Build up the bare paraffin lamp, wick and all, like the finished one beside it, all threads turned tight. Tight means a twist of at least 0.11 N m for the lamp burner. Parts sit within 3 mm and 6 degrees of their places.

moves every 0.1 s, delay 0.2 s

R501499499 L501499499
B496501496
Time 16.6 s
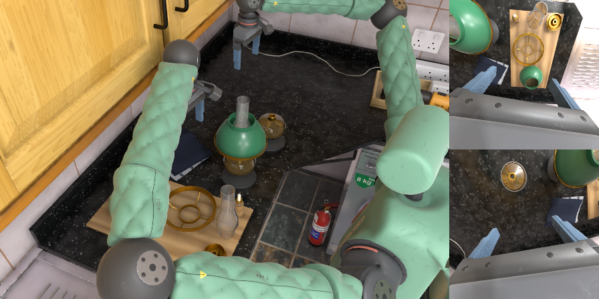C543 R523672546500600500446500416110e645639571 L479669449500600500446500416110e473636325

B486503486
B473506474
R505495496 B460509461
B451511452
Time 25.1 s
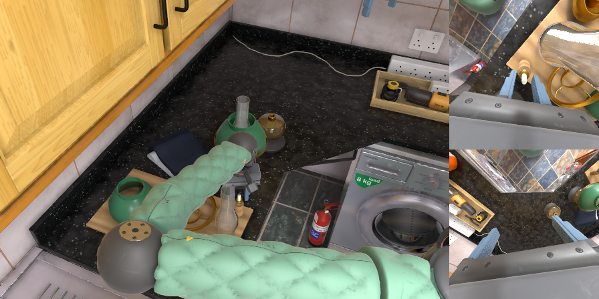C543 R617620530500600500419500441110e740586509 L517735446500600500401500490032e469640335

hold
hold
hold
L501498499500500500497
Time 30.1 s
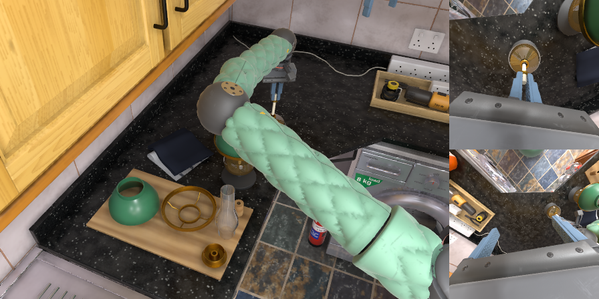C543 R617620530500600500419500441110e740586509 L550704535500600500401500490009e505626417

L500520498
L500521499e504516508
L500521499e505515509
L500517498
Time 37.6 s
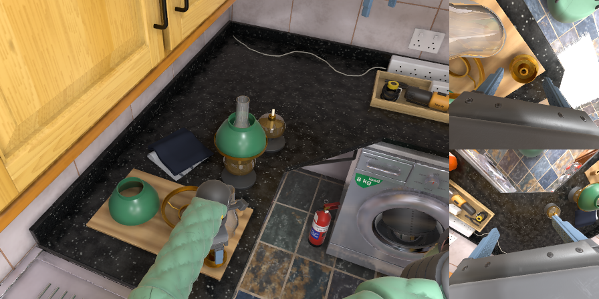C543 R616620530500600500419500441110e740586509 L498737403500600500527499404082e476647284

L501519500e496515508
L501516499e497514507
L501508499
hold
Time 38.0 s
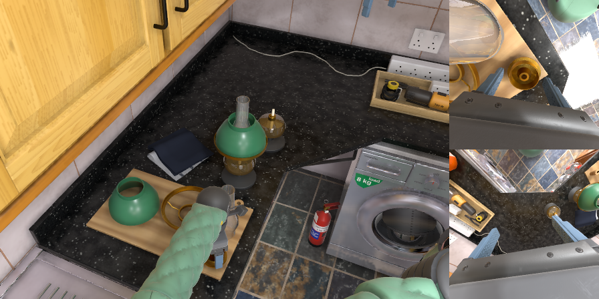C543 R616620530500600500419500441110e740586509 L498744403500600499527499404082e475651285

L502497500
L502498500501499500476
hold
L501499500500500500500
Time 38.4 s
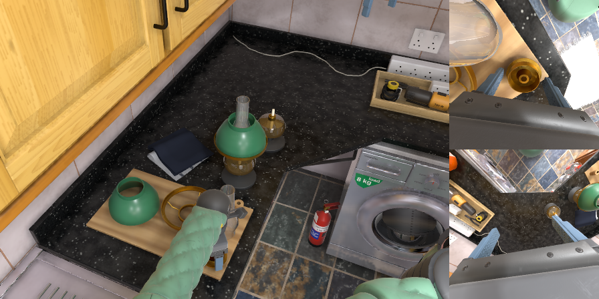C543 R616620530500600500419500441110e740587509 L498746403500600500527500404082e475653285

hold
hold
hold
L501498500500500501495
hold
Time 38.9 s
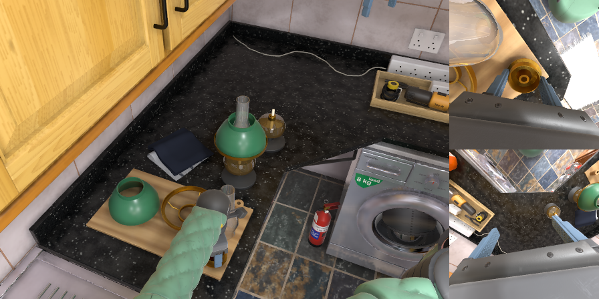C543 R616620530500600500419500441110e740587509 L498746403501600500527500404061e475653285

hold
hold
Le497491508
Le497488511
Le497488511
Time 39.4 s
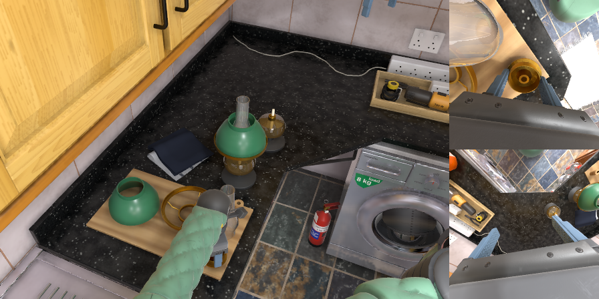C543 R616620530500600500419500441110e740587509 L498746403500600500527500404061e475653285

L502499499e497487510
Le497484511
Le497484511
hold
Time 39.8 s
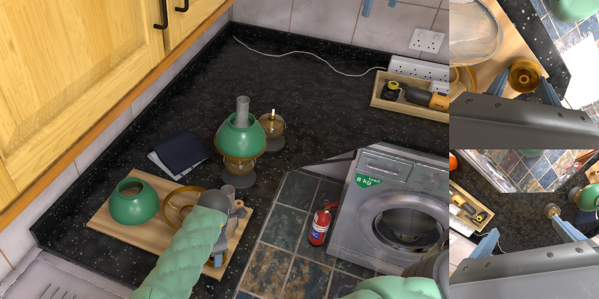C543 R616620530500600500419500441110e740586509 L498746403500600500527500404061e475648286

hold
hold
hold
L501484500500500500504e500502502
L502468500500499500500e502507494
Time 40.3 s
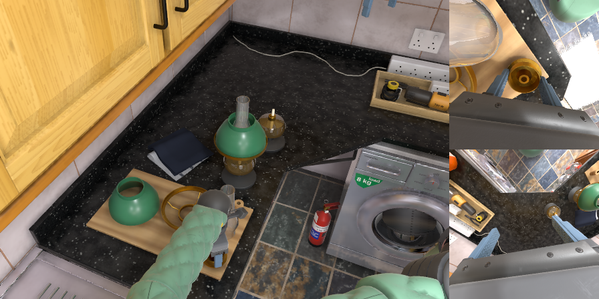C543 R616620530500600500419500441110e740586509 L498746403500600500527500404061e475645288

L502454500500497500500e503510490
L502446500500495500500e503505493
L502442501500494500500
L504442503500494500500
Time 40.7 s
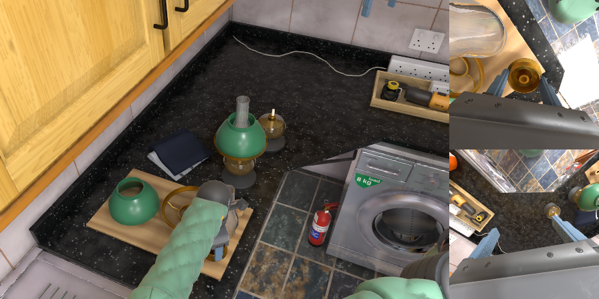C543 R616620530500600500419500441110e740586509 L498735403500600500529500404061e476648283

L505441505500492500500
L506443507499489500500
L508447510499486500500e495479517
L511452514500484500500e495475523
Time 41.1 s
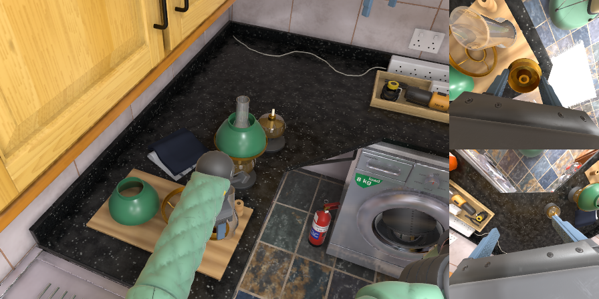C543 R616620530500600500419500441110e740587509 L499713404500600501537500407061e477645280

L513464516500483500500
L514478516500483500500
L514486519500483500500
L516491522500482500500
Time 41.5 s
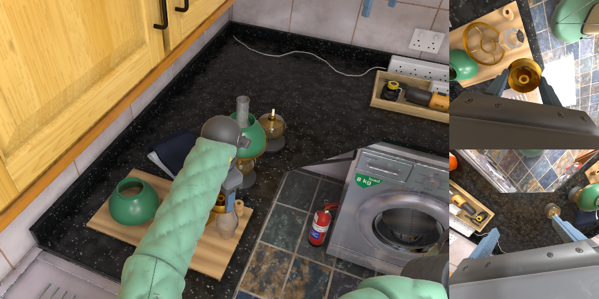C543 R616620530500600500419500441110e740587509 L503691410500600500559500419061e476637287

L518494524500481500500
L519495525500481500500e495481538
L520495527501481500500e497479540
L521494528501481500500e497483541
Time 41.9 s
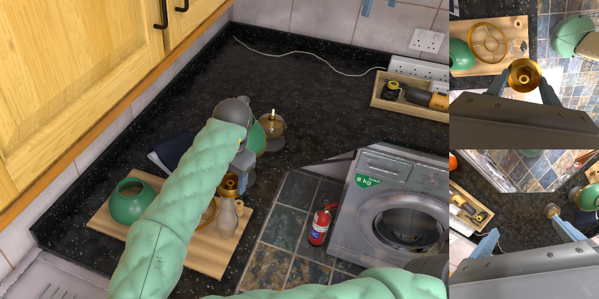C543 R616620530500600500419500441110e740586509 L509687419500600500579500438061e474631298

L522492530500481500500e498482544
L521491531500481500500
L521491533500481500500
L521490534501481500500
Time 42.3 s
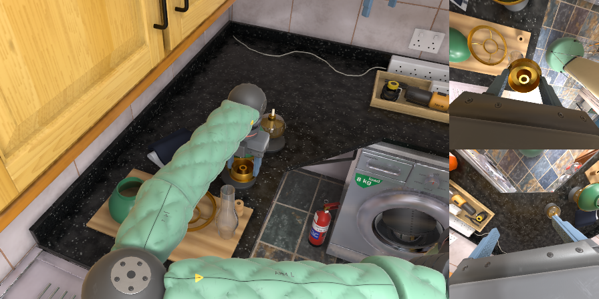C543 R617620530500600500419500441110e740586509 L518685432500600500593500463061e473622314

L521490535500481500500e506481549
L521491536500481500500e508481550
L521491538500481501500e509483551
L520492539501481501500e511485551
